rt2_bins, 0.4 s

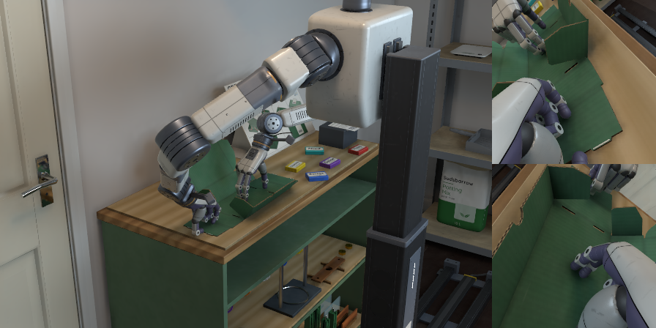R 393 -61 29, -2 -7 -100, 16 99 -7, 84, tips 15 -3 124, 24 97 125, 7 94 125, -10 40 66, -22 39 59. L 383 199 7, 1 -9 -100, -2 100 -9, 27, tips 16 -17 107, 16 -75 108, 6 -44 75, -10 -41 66, -21 -39 60. Base. Camera -678 1542 903, 53 -76 -38, -82 -57 0

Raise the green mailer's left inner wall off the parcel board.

0 128 128 128 128 128 128 9 128 128 128 128 128 128 128 130 127 128 128 128 128 128 128 128 126 139 120 127 128 219 128 127 128 128 128 128 128 128 128 128 128 128 128 128 128 128 128 128
